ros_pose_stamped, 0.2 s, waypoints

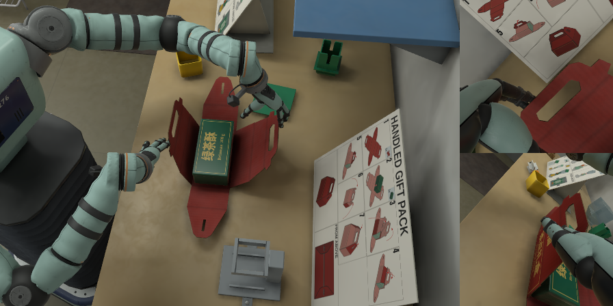R 401 112 119, -1 0 -100, -5 100 0, 24, tips 47 87 62, 23 121 81, 4 128 87. L 584 343 159, -20 -11 -97, -91 -35 23, 81, tips 12 8 104, 18 -90 104, 4 -91 105. Base. Camera 820 -264 1090, -24 45 -86, 89 45 -2
right_pose: {position: {x: 0.4014, y: 0.1122, z: 0.1189}, orientation: {x: 0.027, y: -1.000, z: -0.001, w: 0.003}}
right_gripper: {position: 0.0243}
right_thumb: {thumb_x: 0.0471, thumb_y: 0.0874, thumb_z: 0.0620}
right_index: {index_x: 0.0226, index_y: 0.1206, index_z: 0.0810}
right_middle: {middle_x: 0.0038, middle_y: 0.1281, middle_z: 0.0867}
left_pose: {position: {x: 0.5841, y: 0.3430, z: 0.1587}, orientation: {x: 0.820, y: -0.561, z: -0.054, w: 0.104}}
left_gripper: {position: 0.0806}
left_thumb: {thumb_x: 0.0124, thumb_y: 0.0078, thumb_z: 0.1040}
left_index: {index_x: 0.0182, index_y: -0.0903, index_z: 0.1038}
left_middle: {middle_x: 0.0035, middle_y: -0.0908, middle_z: 0.1048}
base: {forward: 0.0000, left: 0.0000, turn_left: 0.000}

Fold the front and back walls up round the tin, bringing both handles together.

right_pose: {position: {x: 0.4354, y: 0.1375, z: 0.1244}, orientation: {x: 0.032, y: -0.999, z: -0.002, w: 0.002}}
right_gripper: {position: 0.0252}
right_thumb: {thumb_x: 0.0465, thumb_y: 0.0873, thumb_z: 0.0622}
right_index: {index_x: 0.0225, index_y: 0.1201, index_z: 0.0815}
right_middle: {middle_x: 0.0028, middle_y: 0.1296, middle_z: 0.0852}
left_pose: {position: {x: 0.5389, y: 0.3388, z: 0.1788}, orientation: {x: 0.819, y: -0.560, z: -0.056, w: 0.109}}
left_thumb: {thumb_x: 0.0125, thumb_y: 0.0075, thumb_z: 0.1047}
left_index: {index_x: 0.0172, index_y: -0.0858, index_z: 0.1053}
left_middle: {middle_x: 0.0035, middle_y: -0.0883, middle_z: 0.1051}
base: {forward: 0.0001, left: -0.0007, turn_left: 0.001}
